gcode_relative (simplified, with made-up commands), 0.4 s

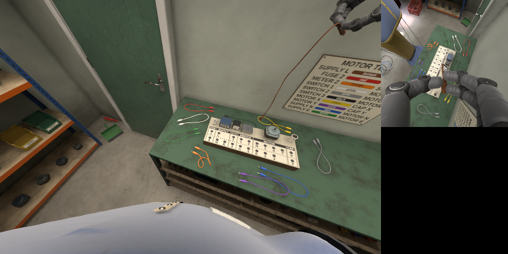R 718 -364 627, -8 42 -91, 98 18 0, 2, tips 0 -15 159, 15 6 161, -15 14 160. Base. Camera 131 8 753, 60 12 -79, 19 -98 0

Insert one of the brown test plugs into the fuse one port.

G91 G1 X-0.3 Y0.5 Z0.2 A0.0 B0.0 C0.0 S0.2
M100 (base) 0.7 101.3 3.5
